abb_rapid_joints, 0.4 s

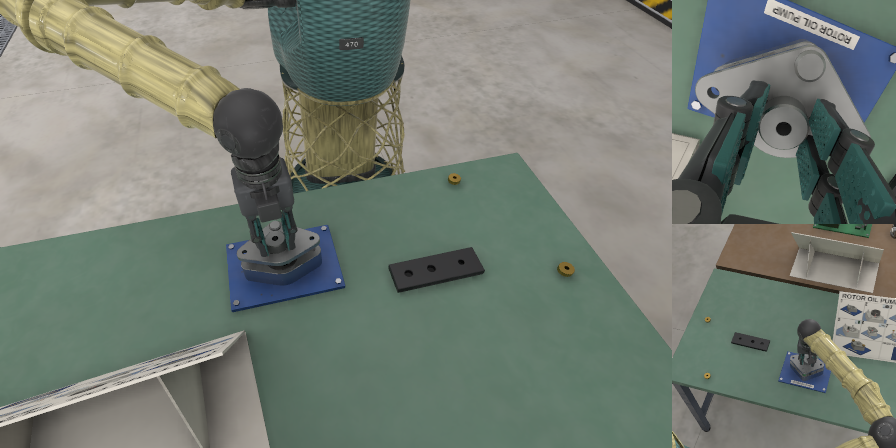R joints 115 45 64 105 105 78 -136, 737 -204 113, 2 0 -100, -19 98 0, 34. Torso joints 531. Camera 1170 -133 664, -63 5 -78, 11 99 -2
MoveAbsJ [115.5,45.2,63.7,105.2,104.7,77.7,-136.2], vmax, fine, tool0;
g_MoveTo 33.6;
Set_torso [531.0];

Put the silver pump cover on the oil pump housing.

MoveAbsJ [114.5,45.2,63.1,105.4,103.6,76.4,-135.9], vmax, fine, tool0;
g_MoveTo 23.8;
